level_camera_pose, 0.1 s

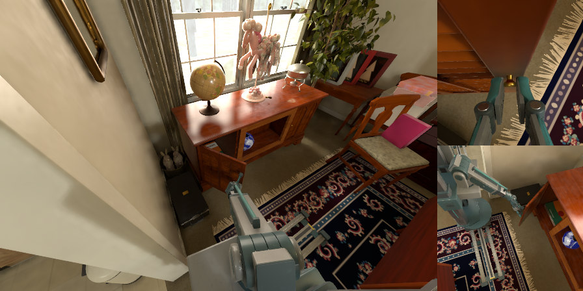R 156 1012 577, 31 77 56, 88 -1 -48, 13. Base. Head -20 45. Camera 1466, 0 71 71, 100 0 0
R539753394531577556588499452013 B500500500 E500500

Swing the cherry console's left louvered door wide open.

R528753380541577550577500436000
